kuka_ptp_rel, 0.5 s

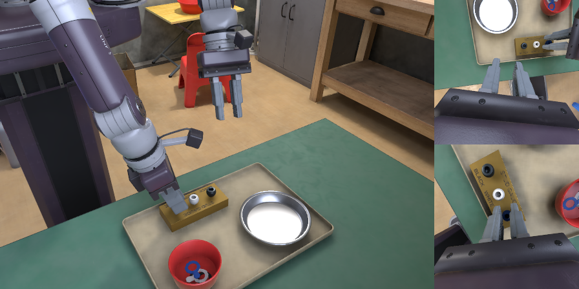R joints -31 48 47 62 -119 -14 -100, 435 91 49, 11 32 -94, 95 -31 0, 17. L joints 20 12 49 110 -59 -19 -161, 398 245 175, 39 -16 -91, -36 -93 1, 26. Torso joints 819. Camera 860 -134 531, -64 49 -59, 61 80 0

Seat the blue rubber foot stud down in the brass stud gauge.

R: PTP_REL {A1 0.08, A2 0.98, A3 0.00, A4 -0.92, A5 0.16, A6 -0.05, A7 -0.23}
R: GRIP(0.5)
L: PTP_REL {A1 -0.03, A2 0.14, A3 -0.13, A4 -0.04, A5 -0.09, A6 0.04, A7 0.13}
